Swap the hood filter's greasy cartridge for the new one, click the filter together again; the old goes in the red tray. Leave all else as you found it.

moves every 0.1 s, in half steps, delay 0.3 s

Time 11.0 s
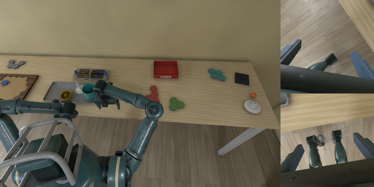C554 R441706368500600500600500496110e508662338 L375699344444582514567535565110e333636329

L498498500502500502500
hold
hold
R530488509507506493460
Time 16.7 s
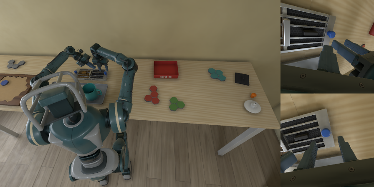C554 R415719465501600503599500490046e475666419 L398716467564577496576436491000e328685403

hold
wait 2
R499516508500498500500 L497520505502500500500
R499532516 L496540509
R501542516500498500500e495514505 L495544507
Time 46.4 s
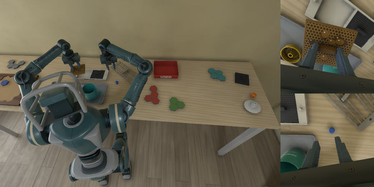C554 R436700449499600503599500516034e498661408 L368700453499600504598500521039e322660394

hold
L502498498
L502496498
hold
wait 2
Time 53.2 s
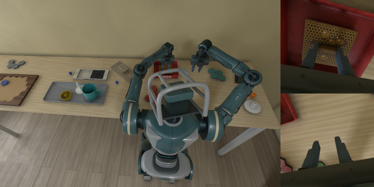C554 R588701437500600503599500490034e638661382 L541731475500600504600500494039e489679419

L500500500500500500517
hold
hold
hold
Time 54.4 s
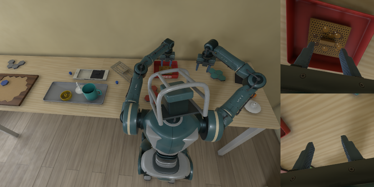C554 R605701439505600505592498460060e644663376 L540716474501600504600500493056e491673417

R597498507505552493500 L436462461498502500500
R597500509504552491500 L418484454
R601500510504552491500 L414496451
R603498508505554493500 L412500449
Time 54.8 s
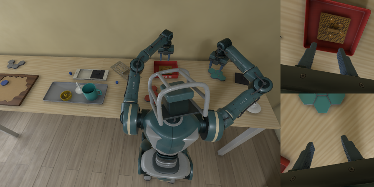C554 R628701440512599504568495426060e648664371 L532700468500600504600500490037e479663415

R605500507505556493500 L410502449
R605500507504554491500 L410502449e398498466
R603498508504554491500 L412502451e405500460
R603500508504554491500 L425502457e425506465
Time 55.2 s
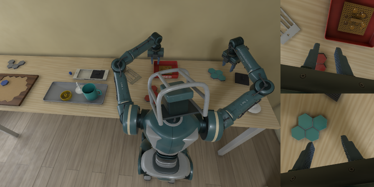C554 R651701441518598501531495405060e650666369 L512699457500600504600500490034e453661411

R603502508506554491500 L443502468e444508471
R596516511505550493500 L466502482
R584538515505542493500
R560566520503526493500 L498502500
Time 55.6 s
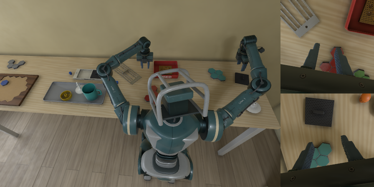C554 R674701442523597495489497401060e647667374 L496700448501600504600500490034e436662403

R532586519502510498500
R513582516
R506564509
R501538506
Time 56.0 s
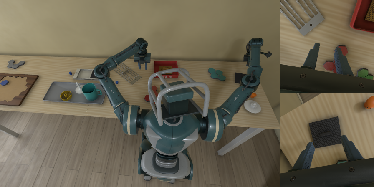C554 R687714445524597491467500406060e643674383 L494700447500600504600500490034e434662403

R500514502
R498502500500500500500
hold
hold
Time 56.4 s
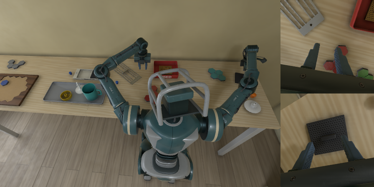C554 R688723447524597492467500406060e644678383 L494700447500600504600500490034e434662403

hold
R508522497
R513544494
R509550494
R502540500
R500522500
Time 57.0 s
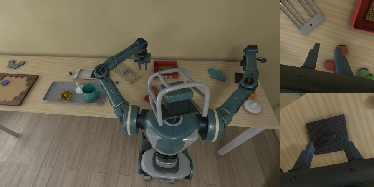C554 R689727446524597491467500406060e645680382 L494700447500600504600500490034e434662403

hold
hold
R500500500502500500460
R500500500500500500460
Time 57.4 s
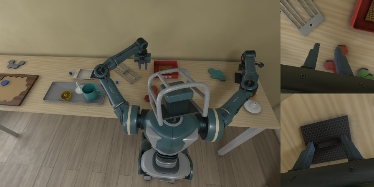C554 R690734446524597491467500406060e646682382 L494700447500600503600500490034e434662403

R500500500500500500460
R500500500500500500460
R500498500500500500460
hold
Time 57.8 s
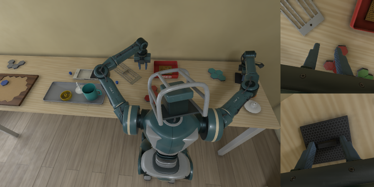C554 R690734446525597492467500406045e647682381 L494700447500600504600500490034e434662403

hold
R500500500
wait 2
R500470500 L470500501
R500438500500498500500 L440500505
R498410500500488500500 L416500507
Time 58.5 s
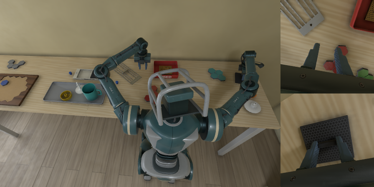C554 R690734446525597492467500406039e647682381 L494700447500600504600500490034e434662403

R496398501500476498500 L408500508
R486396501500468498500 L418500507e460512471
R468404504500464500500 L440500505e473504476
R439434509498464500500e502460475 L468500504
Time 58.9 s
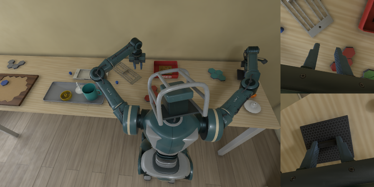C554 R690719446525597493473500404039e645675382 L480700449500600504600500490034e425666397

R411468514498468500500e508470474
R397490515500474500500
R393500515500476502500
R393502515500476502500
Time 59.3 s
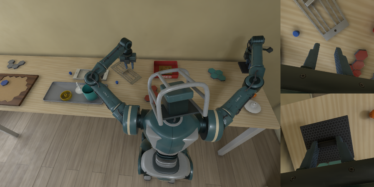C554 R679701447526596500500500400039e645666377 L469700450501600503600500490034e421667394

R391502518500476502500
R391500518500476502500
R393502517498476500500
R393502517498476500500e473486521
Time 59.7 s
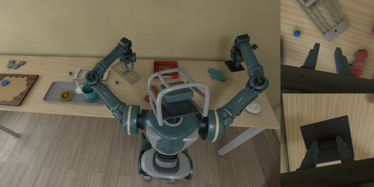C554 R656701451526596506519500402039e645664376 L469700450500600503600500490034e421667394

R391502518500476502500e470484524
R393500515500476502500
R393500515500476500500
R393500517500476500500
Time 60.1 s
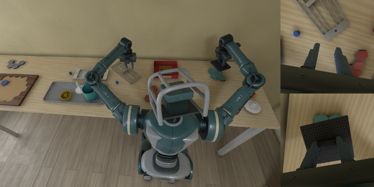C554 R632701455524596510537500407039e639662380 L469700450500600504600500490034e421667394

R393500517500476500500
R393500517500476500500
R393500515500476502500
R393502515500476502500e439490531
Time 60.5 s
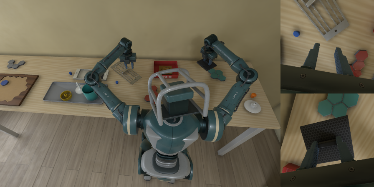C554 R608701459522596514554500416039e630660388 L469700450500600504600500490034e421667394

R393500517500476500500
R393498517500476500500
R393500517500476500500
R393502515500476500500
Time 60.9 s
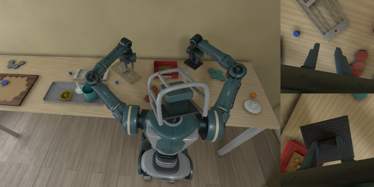C554 R585701463519597518569500427039e616658395 L469700450500600504600500490034e421667394

R391500516500474500500
R393498517502474500500
R393500517502476500500
R395500517500478502500
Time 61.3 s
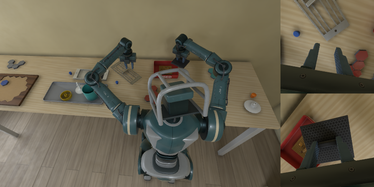C554 R561701467516597521581499441039e599660401 L469700450500600504600500490034e421667394

R397500517500478502500
R415500513502480500500
R439498509502486500500
R470498505
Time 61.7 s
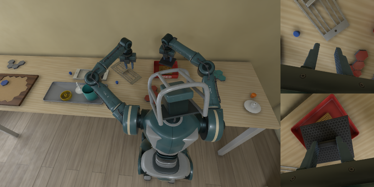C554 R537701471511597523590500457039e576664403 L469700450500600504600500490034e421667394

R492500501500498500500
hold
hold
hold
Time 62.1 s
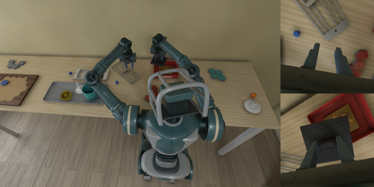C554 R526701473509597524594500465039e564666401 L469700450500600504600500490034e421667394

B500502500
B500504501
B500507502
B500509503
B500512504
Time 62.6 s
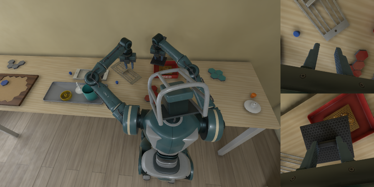C554 R526701473509597524594500465039e564666401 L469700450500600504600500490034e420667394

B501515505
B501518505
B500520506
B500522507
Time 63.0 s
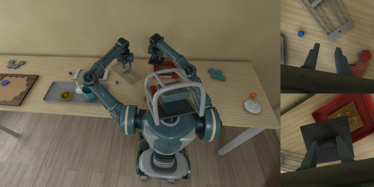C554 R519701473509597524594500466039e558666402 L463700450500600504600500491034e414667394

B501524508
B501527508
B500529509
B500531509
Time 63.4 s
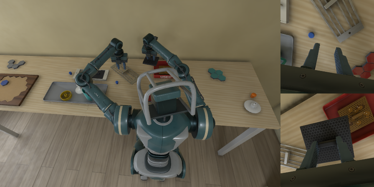C554 R507701474508597525595500468039e546666404 L451700449500600504600500493034e403667392

B501532510
L500500500 B501533510
B501535511
B500536511
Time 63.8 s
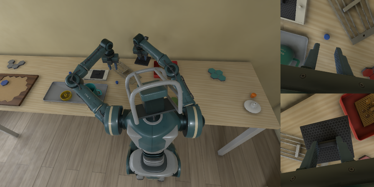C554 R490701475508597525596500471039e531666406 L435700449500600504600500496034e388667390

B500537511
B501538512
B501538512
B501538512
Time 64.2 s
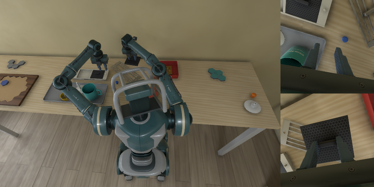C554 R469701475507597525597500474039e512666408 L415700447500600504600500499034e370667387

B500539512
B500539512
B501539512
B501538511
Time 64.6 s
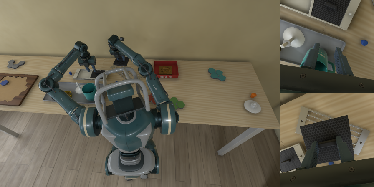C554 R447701475506597525597500478039e492666409 L394700445500600504600500503034e350667383

B501537511
B500537511
B500536511
B501535511
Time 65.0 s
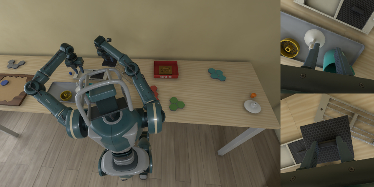C554 R424701474505597525598500481039e472666410 L372700442500600503600500507034e332667378

B501533511
B501531510
B500530509
B500528508
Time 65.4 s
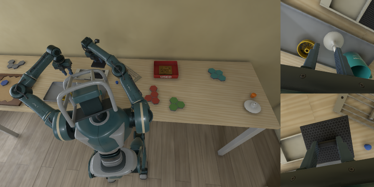C554 R403701472504597526599500485039e453666409 L352700438500600504599500510034e314667373

B501526508
B501524507
B500522507
B500519506
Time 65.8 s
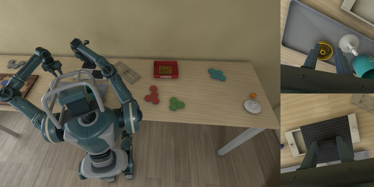C554 R387701469504597526599500487039e439666409 L336700434500600504599500513034e301667369

B500516505
B501514504
B501512504
B500509503
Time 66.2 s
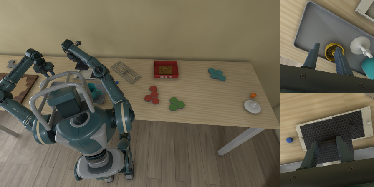C554 R374701468503597526599500489039e429666408 L325700431500600504599500515034e291667366

B500506502
hold
hold
hold
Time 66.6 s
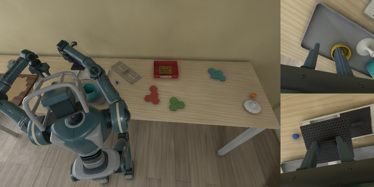C554 R368701467503597526600500490039e424666408 L319700430499600503599500516034e287667364

hold
hold
R493524505 L496500501
R483552509 L492500499
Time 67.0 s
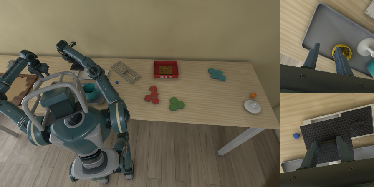C554 R368701467503597526600500491039e424666408 L319700430499600503599500516034e287667364

R478574512 L492502499
R478582512
R485572509
R494554503
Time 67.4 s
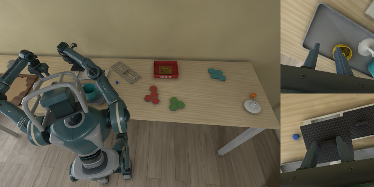C554 R366709468503597526600500490039e421672408 L318700430499600503599500516034e286667364

R500528502
hold
hold
hold
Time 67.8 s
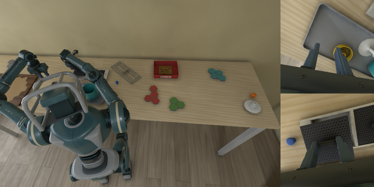C554 R363723470503597526600499490039e420678410 L318700430499600503599500516034e286667364

hold
hold
R500498500
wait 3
R512508508500500502500
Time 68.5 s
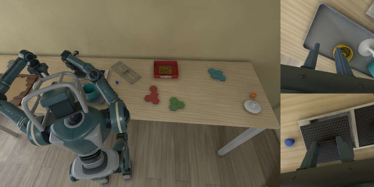C554 R363723470503597526600500490039e420678409 L318700430499600503599500516034e286667364

R523518514498500502500
R523520514
R514516508
R505514503
R502516502
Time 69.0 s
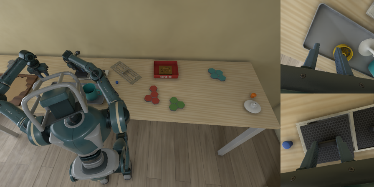C554 R366725472502597525600501490039e425678413 L318700430499600503599500516034e286667364

R500516500
R500516500
R500520500
R500526498
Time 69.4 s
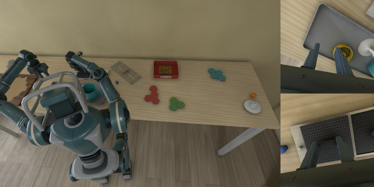C554 R367729473502597525600501490039e426680414 L318700430499600503599500516034e286667364

R500532498
R500538498
R500534500
hold
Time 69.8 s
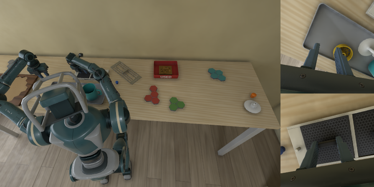C554 R367732473502596526600501490039e427681414 L318700430499600504599500516034e286667364

hold
R500516500
R500502500496500501518
R500500500
